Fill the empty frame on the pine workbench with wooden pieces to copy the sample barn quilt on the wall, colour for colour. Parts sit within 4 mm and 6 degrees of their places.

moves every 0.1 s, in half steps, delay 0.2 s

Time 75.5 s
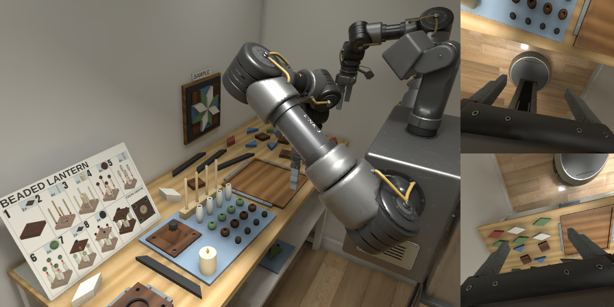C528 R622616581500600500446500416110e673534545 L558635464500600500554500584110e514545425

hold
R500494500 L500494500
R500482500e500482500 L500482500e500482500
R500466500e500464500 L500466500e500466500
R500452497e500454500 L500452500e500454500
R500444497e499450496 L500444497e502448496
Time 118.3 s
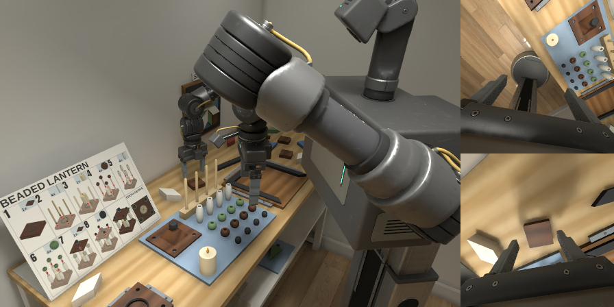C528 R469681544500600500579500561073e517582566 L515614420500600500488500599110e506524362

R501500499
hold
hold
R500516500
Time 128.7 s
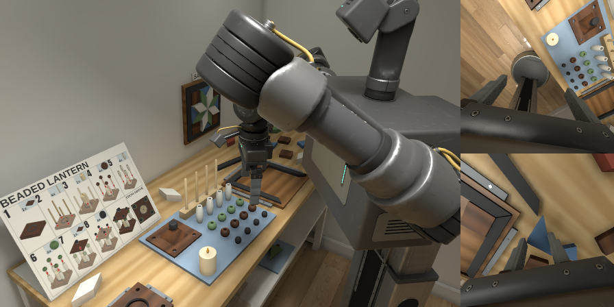C528 R546678606500600501485499599040e592573579 L515614420500600500488500599110e506524362

R538500378497572500500e560508480
R533502391499564499500e549510482
R526508413500550500500
R517512441499536499500
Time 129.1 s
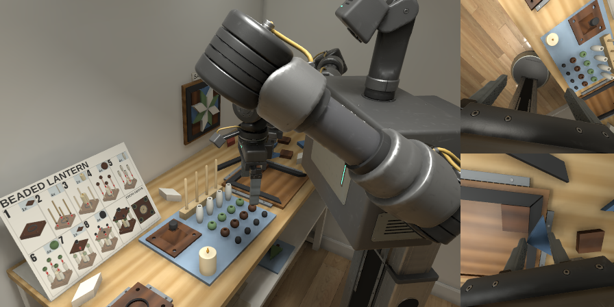C528 R554678581500600501535500594040e605575575 L515614420500600500488500599110e506524362

R508516471497518500500
R502514490
R501508499
hold
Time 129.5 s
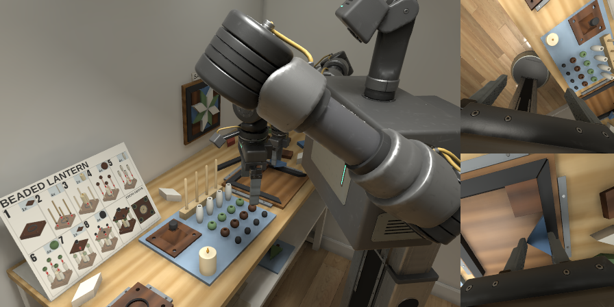C528 R557681570500600500554500584040e606576575 L515614420500600500488500599110e506524362

hold
hold
hold
R499504499500502500500
R499510499
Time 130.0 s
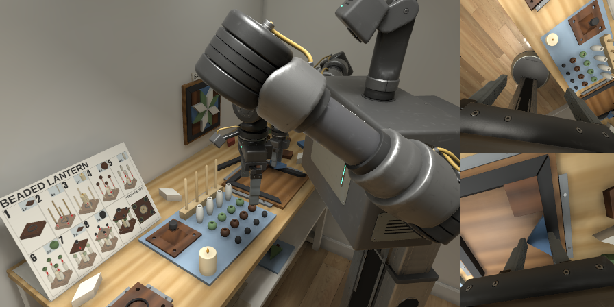C528 R557682570500600500554500584040e606576575 L515614420500600500488500599110e506524362

R500520500
R500526500
R500526500
R500522500e496514501
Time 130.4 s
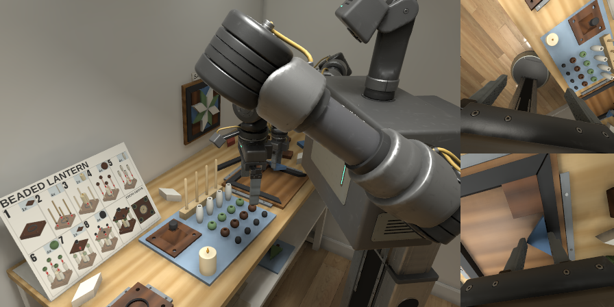C528 R557685570500600500555500584040e605578575 L515614420500600500488500599110e506524362

R500514500e501516499
R500508500e500508500
R501502501
R503500503
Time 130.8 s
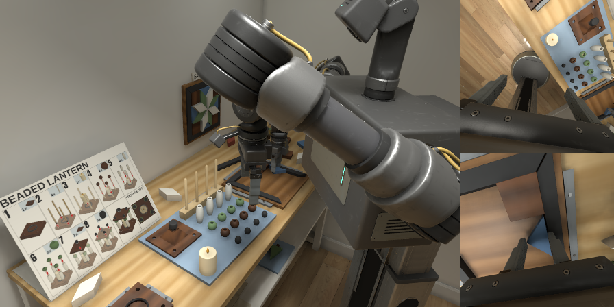C528 R557689570500600500555500584040e604580575 L515614420500600500488500599110e506524362

hold
hold
hold
R501500499500500500510
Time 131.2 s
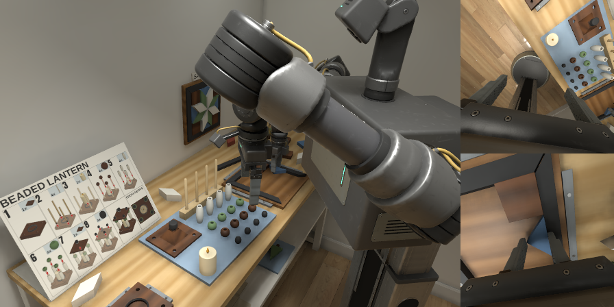C528 R557689571500600500555500584040e604580575 L515614420500600500488500599110e506524362

R501500499500500500509
hold
hold
R500488500
R500468500
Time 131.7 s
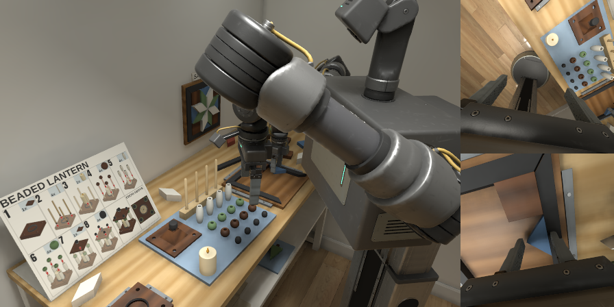C528 R557689571500600500555500584049e604580575 L515614420500600500488500599110e506524362

R496444504500502500500
R491422511500506500500e513466493
R481406523500512500500e513462493
R470400536500516500500e496460498
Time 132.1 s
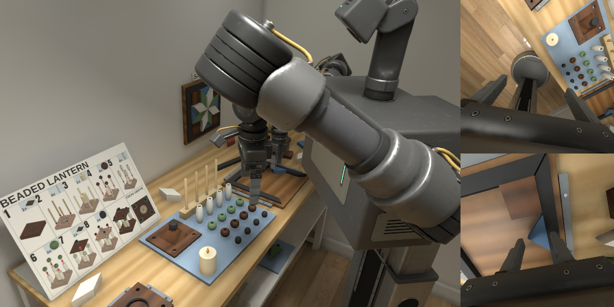C528 R557681571500600500555500583049e607574574 L515614420500600500488500599110e506524362

R466402545501518499500e486446502
R464406547501520499500e470428503
R464418541500518500500e466428501
R470432533500516500500e467436500
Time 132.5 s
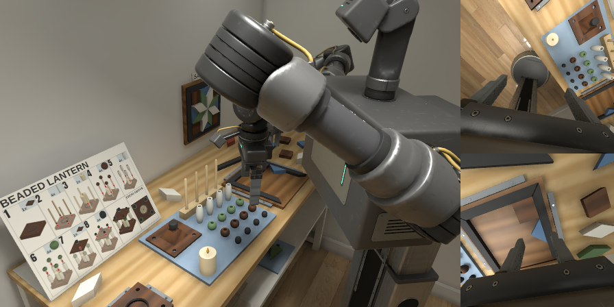C528 R551661579500600500565500576049e605563574 L515614420500600500488500599110e506524362

R479452525500512500500e475456499
R488470516e487474498
R493484510500502500500
R496492504500502500500
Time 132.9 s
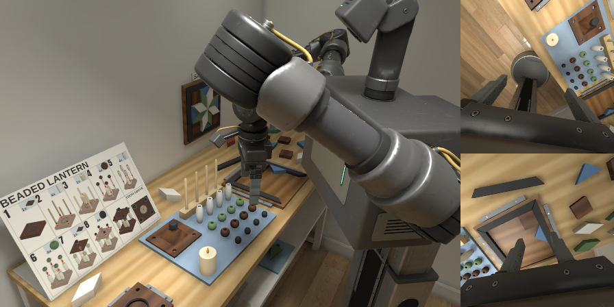C528 R546649585500600500572500570049e600554574 L515614420500600500488500599110e506524362

R500498500
hold
hold
hold
B500500505
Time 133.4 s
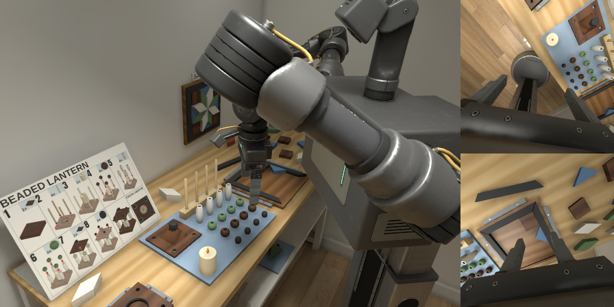C528 R545646586500600500573500569049e600553574 L515614420500600500488500599110e506524362

B500500515
B500500526
R497500497 B500500536
L499500496 B500500545
